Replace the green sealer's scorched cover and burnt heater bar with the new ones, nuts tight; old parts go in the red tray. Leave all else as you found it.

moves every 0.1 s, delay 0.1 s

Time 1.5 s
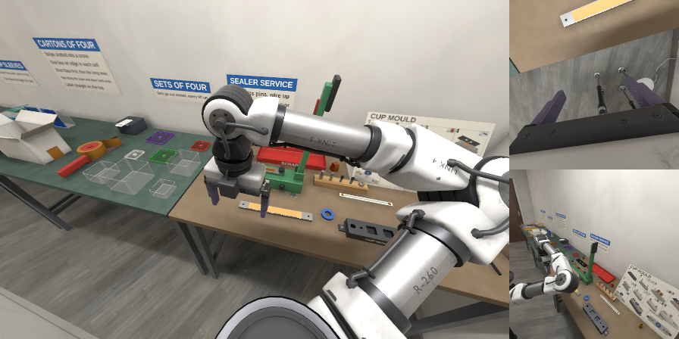C540 R492586312499600499596500472110e578547291

hold
R498500503
R494500508501500499460
R486499516501500499460
R477499525500500500460
R469499535500500500460
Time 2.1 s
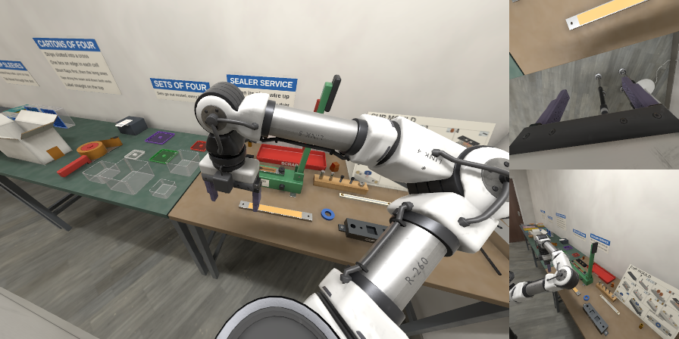C540 R487586317500600500596500472090e575545295

R464499543500500500460
R460499546500500500471e458505544
R459499547e456510543
R459500548
R459499548
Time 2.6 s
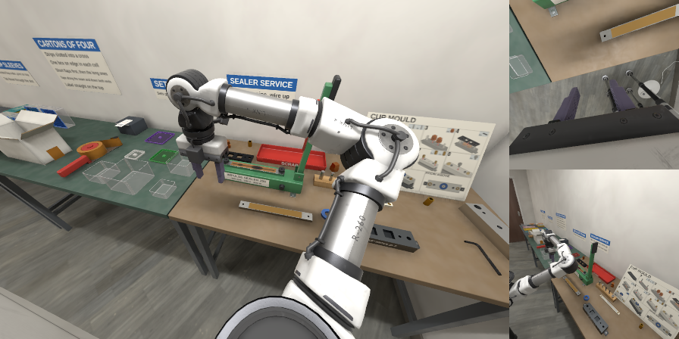C540 R467585339500600499596500472049e555545314

R459498547
R459499547500500500500
R459499547
R459500547
R459500547
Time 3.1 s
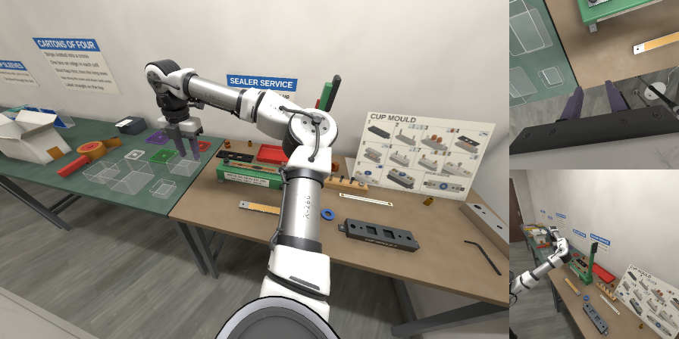C540 R445584364500600499596499471041e528546327

R459500547
R462500544500500500500
R467500538
R475501528
R483500518
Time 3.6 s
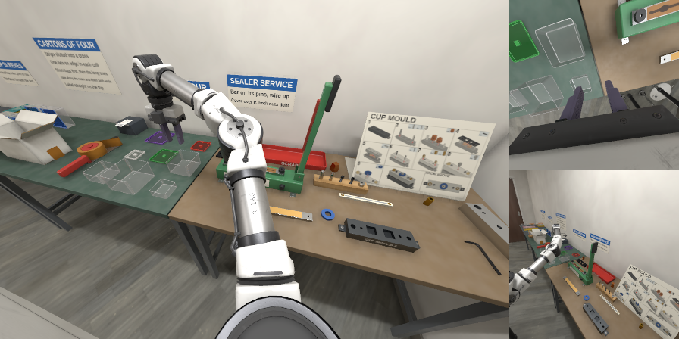C540 R426583386500600499596500471041e494550330

R492500510
R497500505
hold
hold
hold
hold
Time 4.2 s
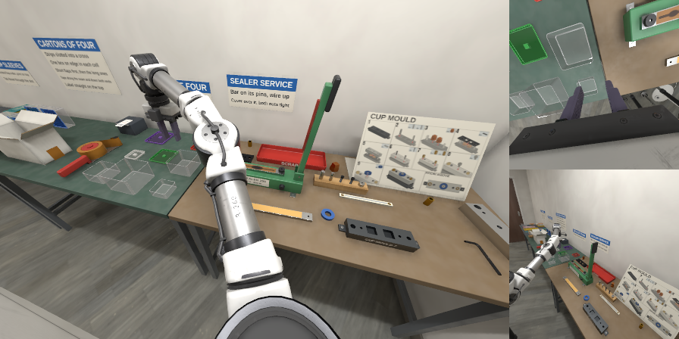C540 R423583390500600500596500472041e482552328

R498500503501502501500
R494500507503505502500
R490500511506509504500
R487500516508513507500
R484498521510516510500
R480495526511519512500
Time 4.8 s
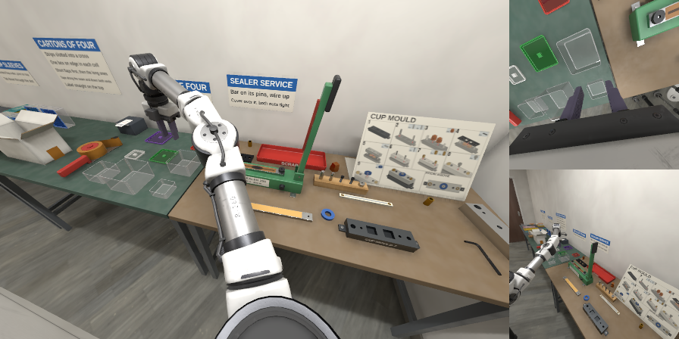C540 R419583394494600508591509460041e482552328

R477492529512522515500
R474488532513524518500
R473483535513525522500
R471477537512526526500
R471472537511526530500
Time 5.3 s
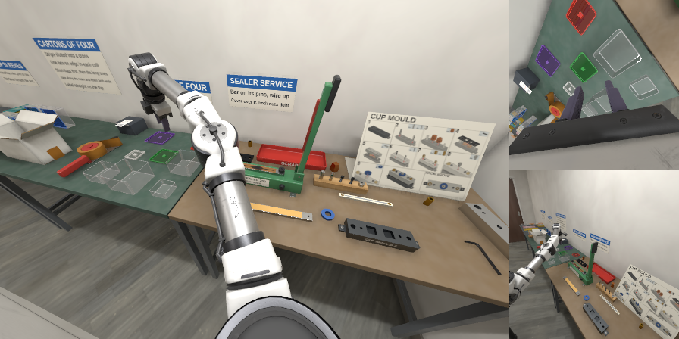C540 R406577410473590534561543434041e482552327

R470465536511525533500
R471459533510524536500
R472453529508521539500
R475449525506517542500
R477445520505514543500
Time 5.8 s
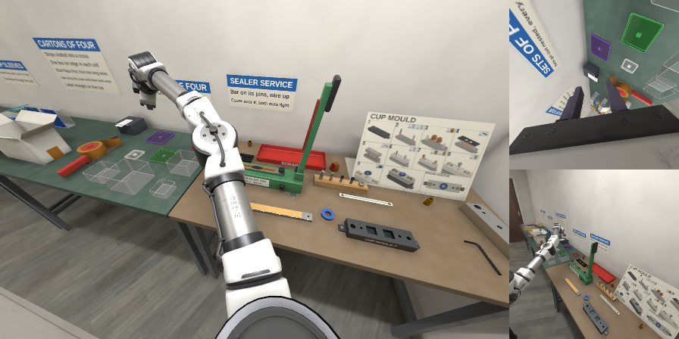C540 R393561425450562560501570429041e481552328

R480443514503510544500
R482442507502505543500
R487443502501501542500
R489445496501497540500
R492448492500494538500e502499499
